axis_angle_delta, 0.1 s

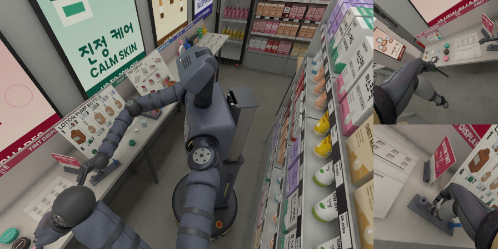R 618 26 858, 4 -3 -100, 76 -64 5, 2, tips 15 34 124, 16 60 125, 6 44 71, -10 40 62, -21 39 57. L 466 394 1183, 0 0 -100, -100 0 0, 96, tips 15 12 123, 21 -106 124, 4 -106 125, -13 -107 122, -28 -104 102. Base. Camera 143 551 1731, -3 -69 -72, -100 7 -3

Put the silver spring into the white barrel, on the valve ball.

right position: 0.0 0.0 0.1; gripper: 0.0; thumb: 0.1 1.0 -0.3; index: 0.1 -0.9 -0.3; middle: 0.0 0.0 -0.2; ring: 0.0 0.0 -0.3; little: 0.1 0.1 -0.2
base: 0.0 0.0 0.0
